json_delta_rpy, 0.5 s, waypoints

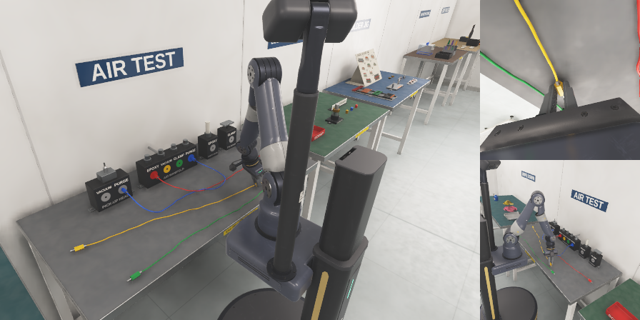R 314 -209 15, -9 -30 -95, 96 -27 0, 15. Base. Camera -366 724 800, 56 -66 -50, -75 -66 3

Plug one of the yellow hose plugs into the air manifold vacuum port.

{"arm": {"position": {"x": 3.8, "y": 4.1, "z": 17.1}, "rotation": {"roll": 0.2, "pitch": -0.1, "yaw": 0.4}, "grip": 0.00}, "base": {"forward": 0.2, "left": -0.6, "turn_left": 0.0}}
